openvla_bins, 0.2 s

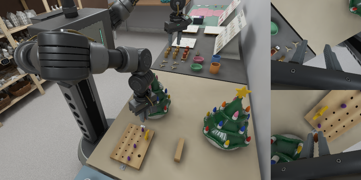R 39 124 682, 8 77 63, -79 43 -42, 11. L 218 -262 866, 8 77 63, -95 25 -19, 40. Base. Camera 1460, -8 -77 -63

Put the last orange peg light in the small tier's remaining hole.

140 93 127 127 113 118 20 128 128 128 128 128 128 92 128 128 128
